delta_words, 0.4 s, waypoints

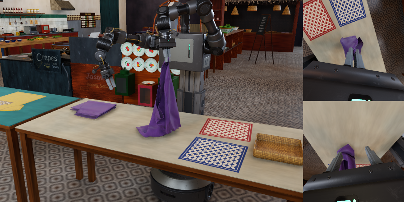R -252 435 1746, 35 94 -7, 11 3 99, 70. L 92 239 1583, 11 96 -27, -86 -4 -50, 6. Base. Camera 689, 0 29 96, 100 0 0

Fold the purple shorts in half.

R right 6 down 23 away 24 tipnear 1 cw 4 tipright 6 L left 11 down 1 away 31 tipnear 3 cw 13 tipright 1 open 1 B500500500
